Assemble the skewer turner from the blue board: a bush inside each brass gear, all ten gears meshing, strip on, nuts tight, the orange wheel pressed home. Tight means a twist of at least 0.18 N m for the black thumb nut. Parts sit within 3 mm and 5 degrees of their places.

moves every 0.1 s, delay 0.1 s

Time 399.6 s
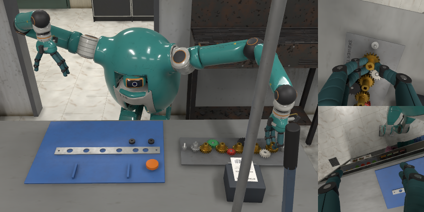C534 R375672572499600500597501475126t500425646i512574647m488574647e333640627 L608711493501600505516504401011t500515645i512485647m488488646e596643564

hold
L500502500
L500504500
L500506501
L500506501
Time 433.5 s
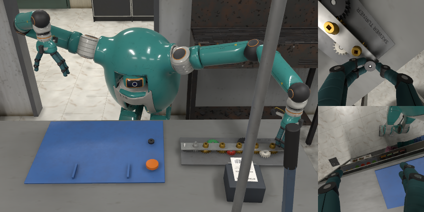C534 R375672572499600500597501475126t500425646i512574647m488574647e333641627 L620710493500600500586500551018t500518645i512482646m488484646e596644564

L499501498500560500500
L498501498500559500500m500504499
L498501499500559500500
L497500499500559500500
L497500499500558500500
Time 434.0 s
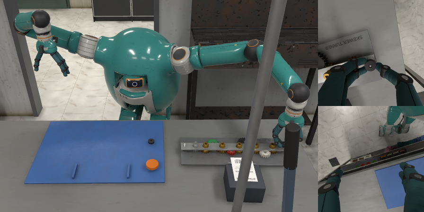C534 R375672572499600500597501475126t500425646i512574647m488574647e333641627 L620710493500600500585500447017t500518645i512482646m488485646e596644564

L497501500500559500500
L497501500500558500500
L497501500500558500500
L497501501500559500500e502502502
L497500501500559500500
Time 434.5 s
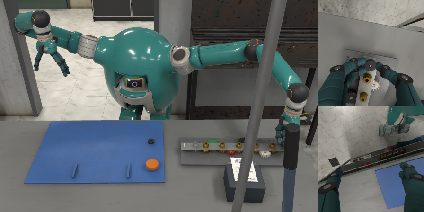C534 R375672572499600500597501475126t500425646i512574647m488574647e333641627 L619710493500600500493500400017t500518645i512482646m488485646e597644565

L497500502500560500500
L498501502501559500500
L498501502501559500500
L499500502500558500500
L500500502500558501500t500494498i500510497
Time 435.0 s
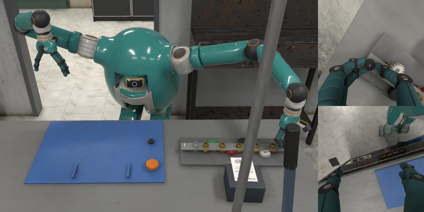C534 R375672572499600500597501475126t500425646i512574647m488574647e333640627 L619710494501600500408501461017t500516645i512480646m488484646e597644565

L500501502500559500500
L500501502500558500500
L500500501501558500500
L500500501501558500500
L500501501500555500500
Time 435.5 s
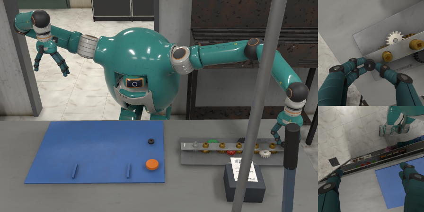C534 R375672572499600500597501475126t500425646i512574647m488574647e333640627 L620710494500600500423500564017t500516645i512480646m488484646e597644566

L500501500500535500500
L499500500501513500500
hold
L499501501500500501500
hold
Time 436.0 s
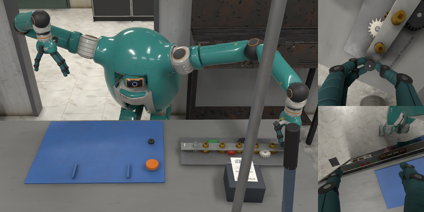C534 R375672572499600500597501475126t500425646i512574647m488574647e333640627 L620710494501600500456500590017t500517645i512481646m488484646e597644565

hold
L498499500501496500500t500496499i500507498m500503499
L498497499501489500500t500499500i500502500m500501500
L498494499500469500500t500501500i500499500m500499500
L498492499499451500500t500502500i500498500m500498500
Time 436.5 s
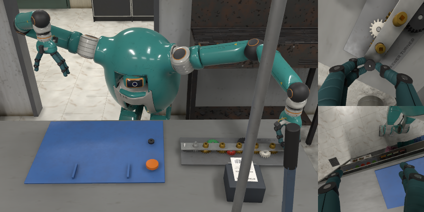C534 R375672572499600500597501475126t500425646i512574647m488574647e333640627 L620710494500600500445500584019t500518645i512480647m488483647e597644565

L499492499499442500500t500502499i500497499m500498499
L500496499500440500500i500498500
L500499500500441500500t500502500i500500501m500499500
L500500500500441500500t500502500i500501500m500498500
L501499500500441500500i500501500
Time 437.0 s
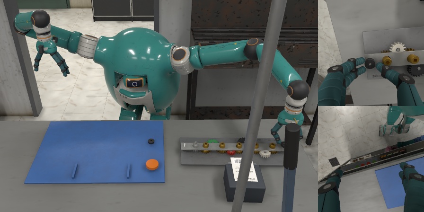C534 R375672572499600500597501475126t500425646i512574647m488574647e333640627 L619708494500600500400500492024t500520645i512478647m488481646e596643565

L500499499500441501500t500502501
L500500499500440500500m500499500
L500500499500441500500i500499500
L501501500500441500500
L501500500500441500500
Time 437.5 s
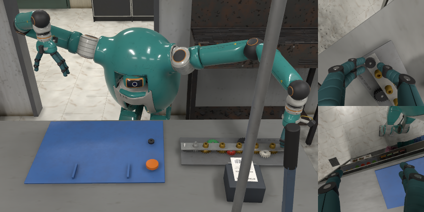C534 R375672572499600500597501475126t500425646i512574647m488574647e333640627 L619707493500600500462500407026t500523646i512479646m488479646e596643564

L501500500500441500500e501502501
L501500500500442500500
L500500500500441500500
L500501501500440500500
L500500500500441500500
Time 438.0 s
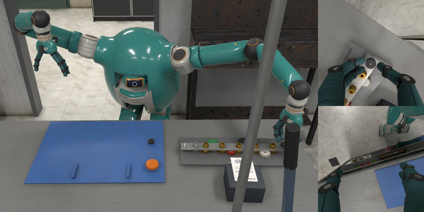C534 R375672572499600500597501475126t500425646i512574647m488574647e333640627 L620707493500600500566500425027t500523646i512478646m488479646e596643565

L500500501500441500500
L500500501500440500500
L500500501500440500500
L501499500500441500500
L500500500500441500500
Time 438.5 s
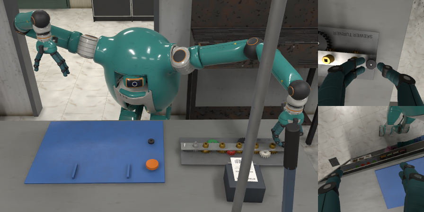C534 R375672572499600500597501475126t500425646i512574647m488574647e333640627 L620708494500600500597500525027t500523646i512478646m488479646e596642565

L499502500500440500500e501503502
L499503501499440500500
L499505500499441500500
L500506501500445500500
L500505500500465500500
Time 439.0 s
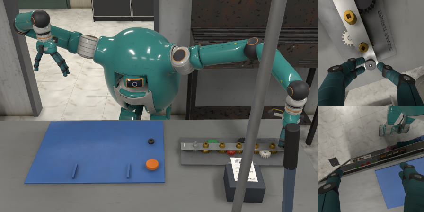C534 R375672572499600500597501475126t500425646i512574647m488574647e333640627 L620709494500600500523500597027t500523646i512478646m488479646e596643565

L500502500500486500500
hold
hold
L500500500500505500500t500495499i500504500m500503500
L500500500500512500500t500494499i500505500m500504500
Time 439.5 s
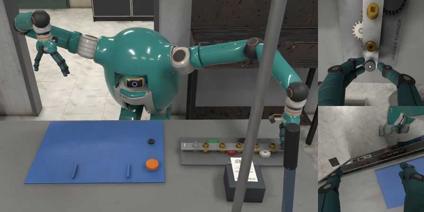C534 R375672572499600500597501475126t500425646i512574647m488574647e333640627 L619710494500600500502500600027t500523646i512478646m488479646e596643565

L501500500500530500500t500494500
L501500500500548500500t500501500i500505500m500504500
L500500499500557500500t500499500i500501500m500499500
L500500499500560500500t500497498i500502499m500502499
L500500500501560500500t500492497i500504498m500503499
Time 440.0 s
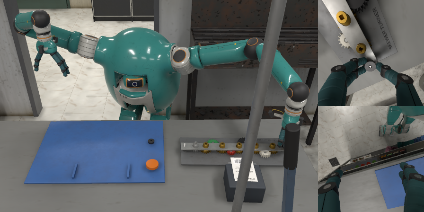C534 R375672572499600500597501475126t500425646i512574647m488574647e333640627 L620710494500600500569500572020t500520646i512483647m488482647e596643565

L500500499500559500500t500490496i500505498m500506498
L500500499500560500500t500491497
L500500499500560500500
L499500499500559500500
L498499499500559500500
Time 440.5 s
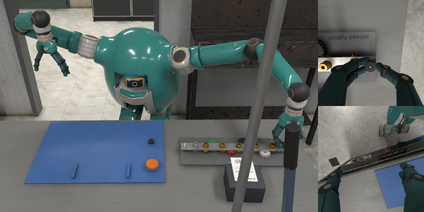C534 R375672572499600500597501475126t500425646i512574647m488574647e333640627 L620710494500600500595500470018t500518645i512484646m488482646e596643564

L498499499500559500500
L498500499500560500500
L498500500500561500500
L497500500500559500500
L497500500500559500500e502503502
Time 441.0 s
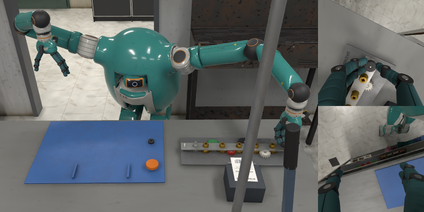C534 R375672572499600500597501475126t500425646i512574647m488574647e333640627 L620710493500600500516500401018t500519645i512484646m488482646e596643564

L497500501500559500500
L497500501500561500500
L498500502501560500500
L498500502501560500500
L498500502500560500500
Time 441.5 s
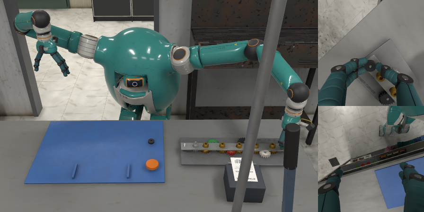C534 R375672572499600500597501475126t500425646i512574647m488574647e333640627 L620710493500600500419500441018t500518645i512484646m488482646e596644564

L499500502500560500500
L499500502501560500500
L500500502501560500500
L500500502500560500500
L501500502500559500500
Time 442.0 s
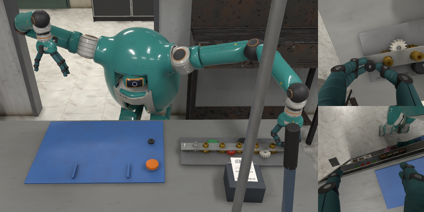C534 R375672572499600500597501475126t500425646i512574647m488574647e333640627 L619710493500600500411500546018t500518645i512484646m488482646e596643565

L501500502500556500500
L501500501500536500500
hold
hold
hold
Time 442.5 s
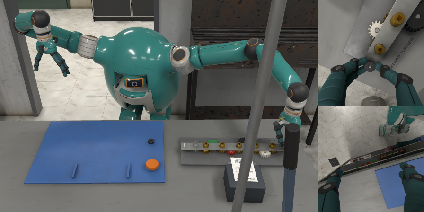C534 R375672572499600500597501475126t500425646i512574647m488574647e333640627 L619710494500600500457500590018t500518645i512484646m488482646e596643565

L500499501500496500500t500496499i500502499m500504499
L500498501500489500500t500499500i500501500m500501500
L500496500500470500500t500502500i500498500m500499500
L500493500500451500500t500503500i500497500m500498500
L500493500500443500500
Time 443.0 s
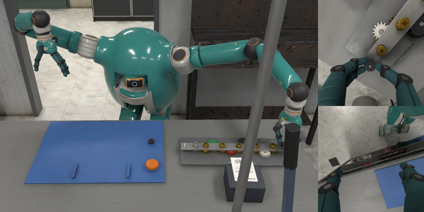C534 R375672572499600500597501475126t500425646i512574647m488574647e333640627 L619709494500600500430500572020t500519645i512482646m488480647e596643565

L500496500500441500500e501503500
L500499499500441500500t500501500i500499500
L499500498500442500500t500501500i500498500
L500500500500440500500t500502500
L500500499500440500500
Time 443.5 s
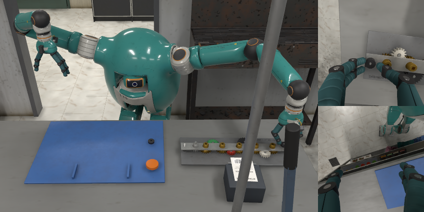C534 R375672572499600500597501475126t500425646i512574647m488574647e333641627 L619708493500600500404500471025t500521645i512480646m488479647e596643565

L500500499500441500500
L500500499500440500500
L501500500500441500500
L501500500499441500500
L500500500499440500500
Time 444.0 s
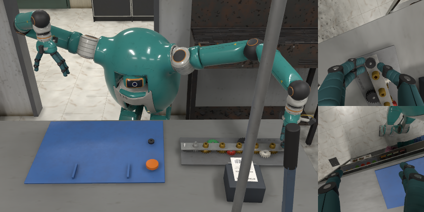C534 R375672572499600500597501475126t500425646i512574647m488574647e333641627 L620708493500600500483500401027t500523645i512479646m488479647e596643564

L500500500500441500500
L501500500500441500500
L501500500500441500500
L500500501500440500500e502502501
L500500501500440501500
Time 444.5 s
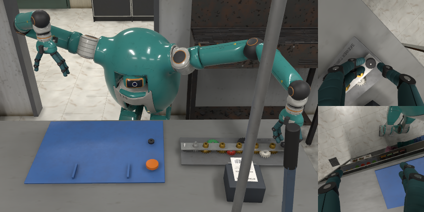C534 R375672572499600500597501475126t500425646i512574647m488574647e333640627 L620708493500600500580500441027t500523645i512479646m488479647e596643565

L500500500499441500500
L500501501500440500500
L499500500500440500500
L500500500500440500500
L500501501500440500500
